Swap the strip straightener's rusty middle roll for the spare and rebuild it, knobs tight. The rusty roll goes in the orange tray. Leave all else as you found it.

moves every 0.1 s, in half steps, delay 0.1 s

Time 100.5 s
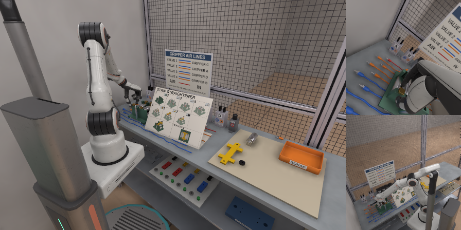C527 R421629558500600500567500574020t521538676i522596678m509562605r486557594l470556585e417507446

R538468523
R562488538
R574498546
R574498543
R561498534
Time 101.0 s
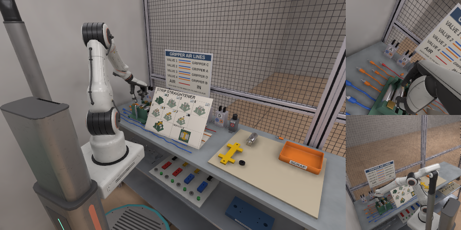C527 R433624566500600499567501574020t521537676i522596678m509562605r486557594l470556585e420508449

R543498524
R525498511
hold
R500496497
hold
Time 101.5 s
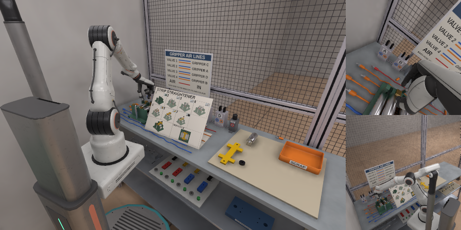C527 R443624572500600499567501574020t521537676i522596678m509562605r486557594l470556585e423510454

hold
hold
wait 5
R501496496
hold
hold
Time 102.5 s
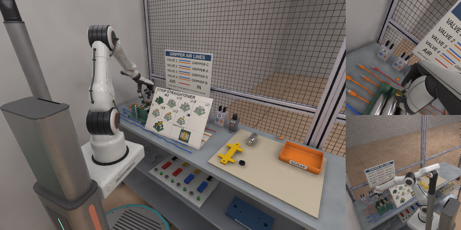C527 R442624572500600500567500574020t521537676i522596678m509562605r486557594l470556585e423510453

hold
R500510497
R500520497
R501524496
R501520496
hold
